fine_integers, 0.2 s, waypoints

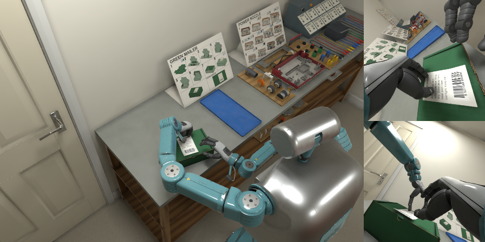R 471 101 131, 78 39 -49, 55 -5 83, 37, tips 15 21 125, 21 73 125, 4 73 125. L 602 112 89, 1 -1 -100, -28 96 -1, 30, tips 16 -25 124, 21 -70 125, 4 -71 125. Base. Camera -138 692 1336, 51 -39 -76, -60 -80 0
47052,10071,13143,15576,18443,12938,3677,1521,2090,12470,2112,7274,12519,364,7259,12539,60221,11222,8930,-4400,31047,-108,3041,1565,-2470,12393,2138,-6958,12463,443,-7064,12483,0,0,0

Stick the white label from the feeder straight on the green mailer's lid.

46900,5804,15027,16045,19729,12781,4155,1521,1790,12470,2112,7574,12519,364,7559,12539,60159,11522,7957,-4404,31112,12,3341,1559,-2241,12455,2135,-7111,12500,443,-7090,12520,-1,-12,0
